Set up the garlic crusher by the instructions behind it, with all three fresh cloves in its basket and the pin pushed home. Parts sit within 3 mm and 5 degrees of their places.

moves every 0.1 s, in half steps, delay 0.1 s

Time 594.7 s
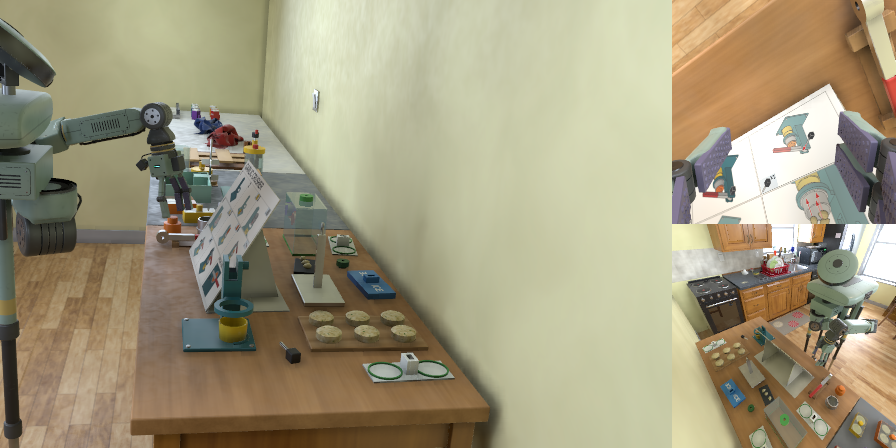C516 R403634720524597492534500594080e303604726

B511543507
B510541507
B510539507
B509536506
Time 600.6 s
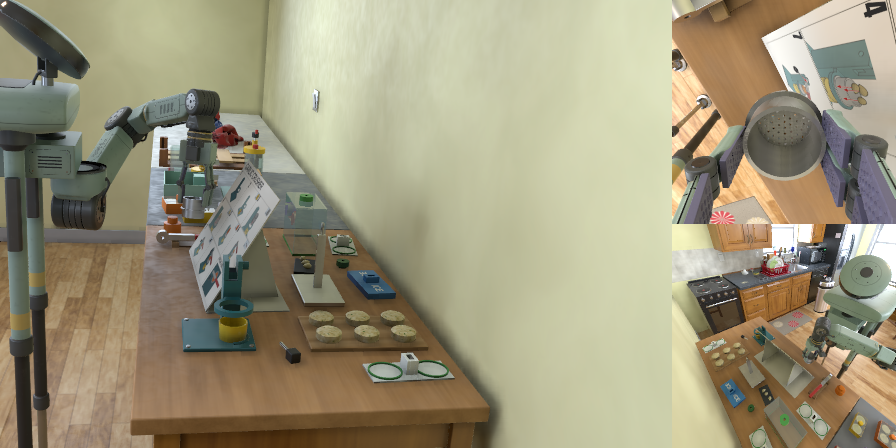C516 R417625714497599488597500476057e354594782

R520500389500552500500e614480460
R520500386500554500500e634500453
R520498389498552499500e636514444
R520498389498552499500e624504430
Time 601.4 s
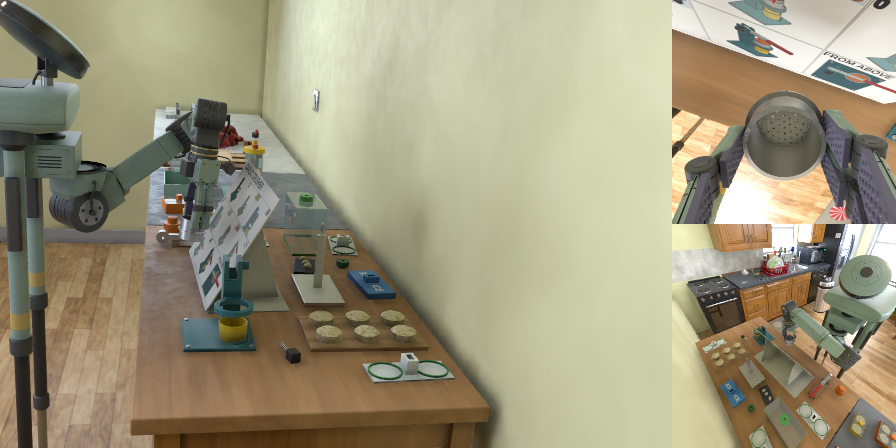C516 R425625667489599494553501415057e403590756

R520498386500554497500
R520500389498552499500
R522500390498552499500
R522500390497552497500
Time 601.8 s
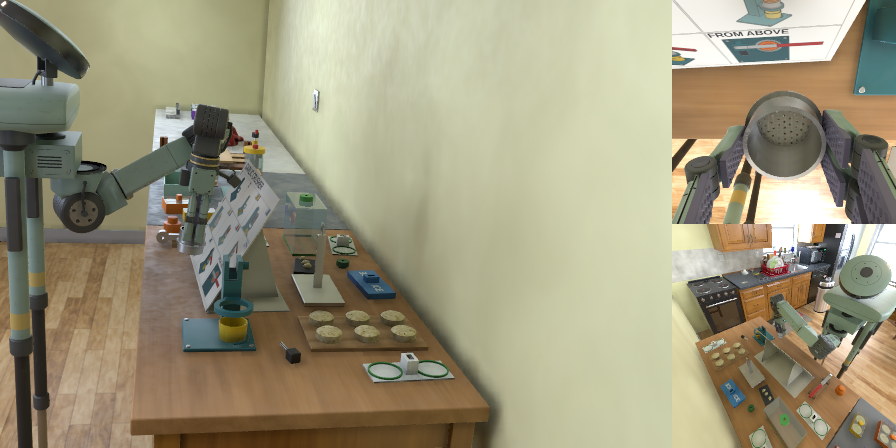C516 R429625644488599499517501401057e419589733

R523500389497554497500
R526500388500554497500
R529500391498554496500
R532502394498554496500
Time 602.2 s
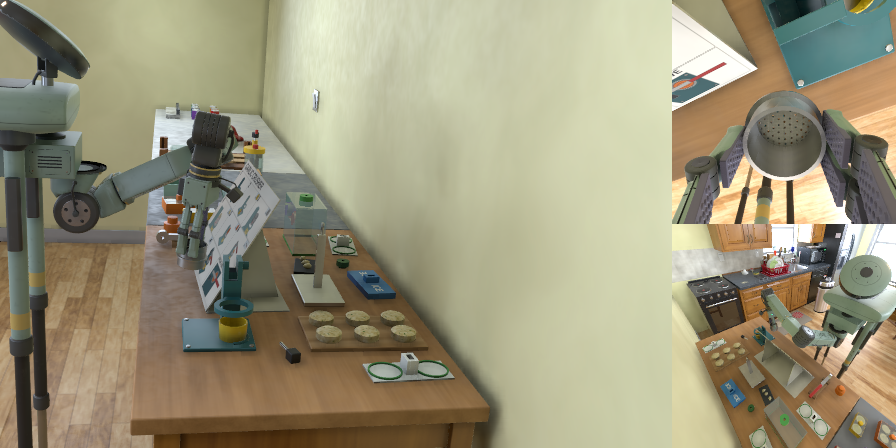C516 R434625620489599503478501403057e427591707

R542504397497558495500
R552506407495558493500
R558508437495550493500
R564512470494540492500
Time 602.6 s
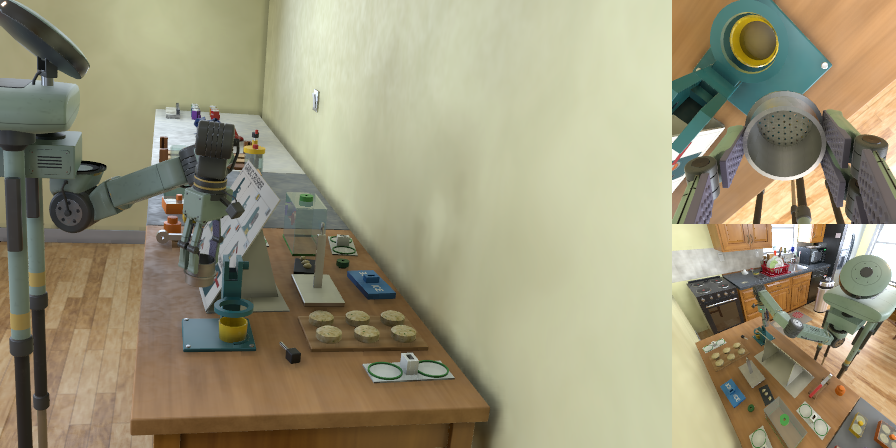C516 R442626599493600505440500420057e427594681

R575514501491534492500
R577518517491528492500
R557526519494518495500
R529530512497508495500
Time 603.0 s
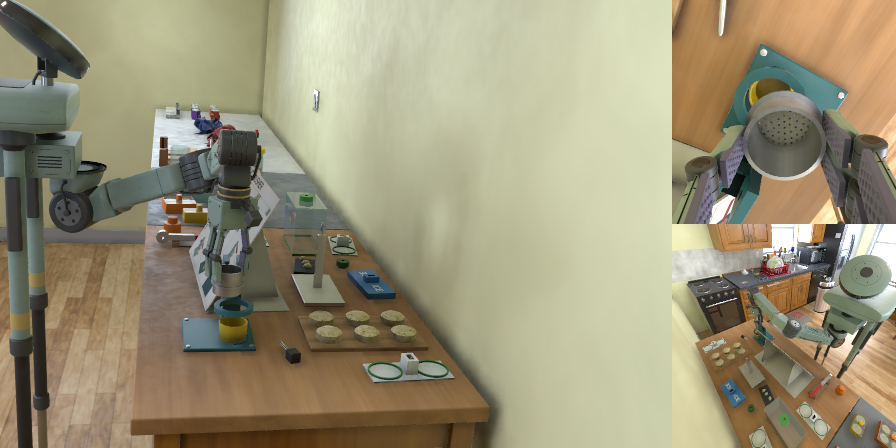C516 R457629599499600501423500436057e427597678

R512520505
hold
R502500501
hold
hold
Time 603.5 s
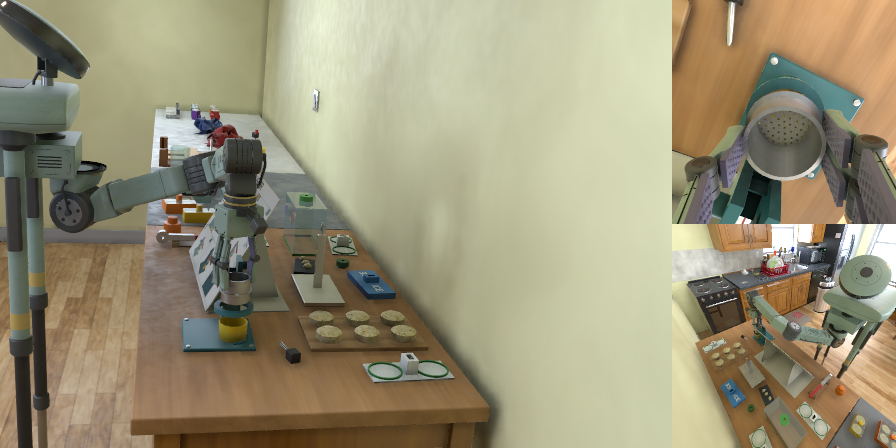C516 R459633600501600500422500438057e429599681

hold
R498502499
R497506500500502503500
R497510500
R499510502502500501500
R500510500
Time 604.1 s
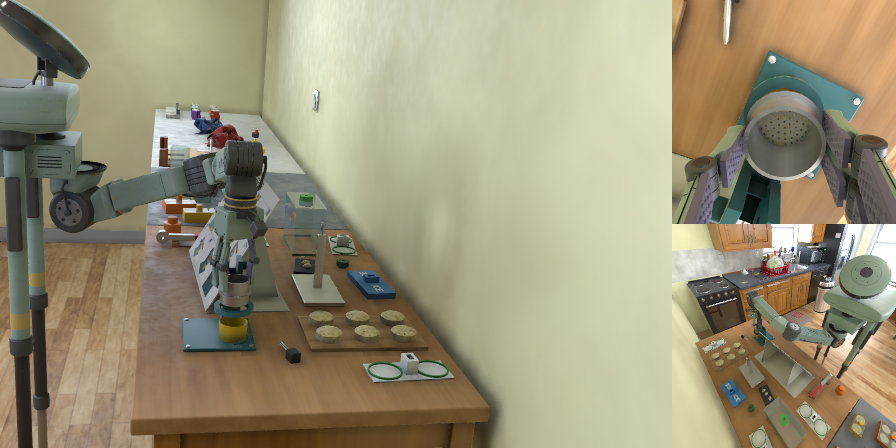C516 R459634600499600500421499439057e429600681

R500510500
R500510500
R500510500
R500510500
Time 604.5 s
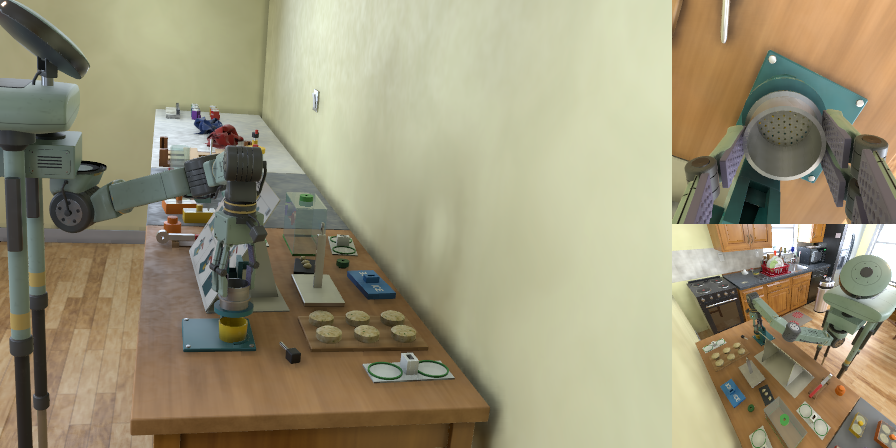C516 R459637600499600501421500438057e430601681

R500510500
R500510500
R500510500
R500510500
